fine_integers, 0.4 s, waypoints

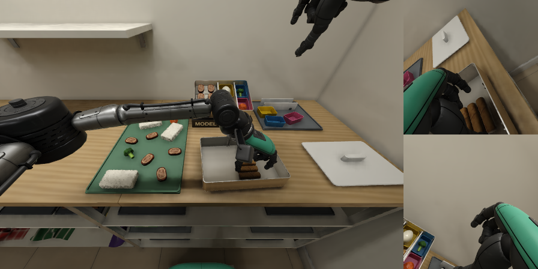R 528 -218 364, 58 0 -81, 81 -1 58, 48, tips 15 4 125, 15 90 125, 6 43 74, -10 40 66, -22 39 59. L 382 -153 63, 0 -1 -100, -6 100 -1, 48, tips 16 -3 124, 15 -90 125, 6 -44 74, -9 -40 66, -22 -39 60. Base. Head 0 34. Camera 153 -1 401, 74 -1 -67, -1 -100 0
52791,-21816,36359,18754,18585,6026,4786,1517,370,12456,1476,8983,12543,610,4329,7389,-969,4024,6618,-2168,3898,5942,38223,-15267,6289,935,-31352,139,4824,1553,-347,12446,1522,-8986,12544,630,-4356,7415,-945,-4011,6563,-2152,-3871,5957,0,0,0,-61,5908

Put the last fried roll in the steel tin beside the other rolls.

52693,-21732,36314,18707,18585,6060,4821,1516,342,12455,1479,8911,12543,612,4334,7323,-972,4030,6552,-2151,3892,5937,40241,-12279,8289,2746,-31135,13,5094,1553,-147,12446,1522,-9206,12545,632,-4357,7426,-950,-4023,6489,-2136,-3865,5957,40,9,0,78,5770
